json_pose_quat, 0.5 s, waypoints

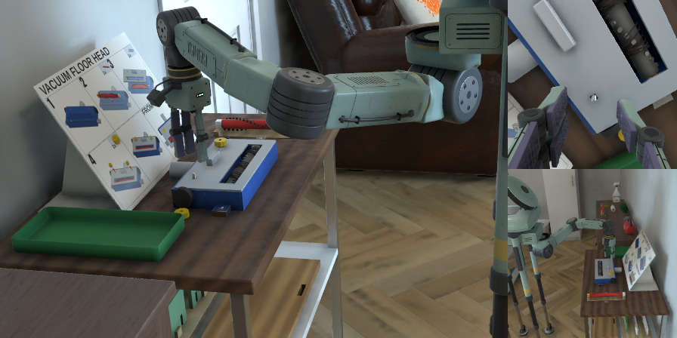R 701 71 104, 0 0 -100, -83 55 0, 45. Base. Camera 123 1524 696, 28 -88 -38, -96 -27 -8
{"arm": {"position": [0.701, 0.071, 0.104], "rotation": [0.001, -0.473, 0.881, 0.001], "gripper": 0.045}, "base": [0.000, 0.000, 0.000]}

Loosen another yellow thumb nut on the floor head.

{"arm": {"position": [0.703, -0.039, 0.103], "rotation": [0.001, -0.069, 0.998, -0.001]}}
